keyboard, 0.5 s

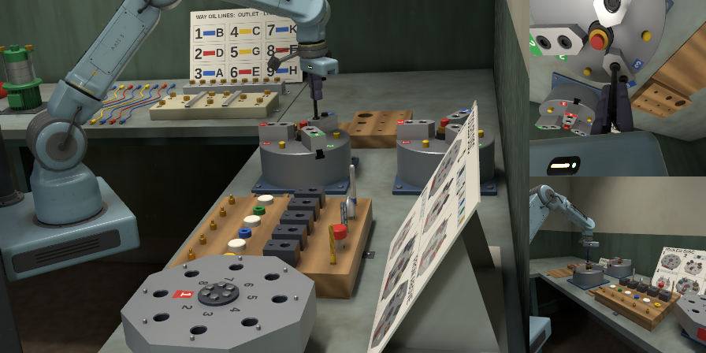R 78 436 1709, 1 100 0, -46 0 89, 7. Base. Camera 622, -3 35 94, 100 9 0

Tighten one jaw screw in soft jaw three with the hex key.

> d3 s5 e61 x7
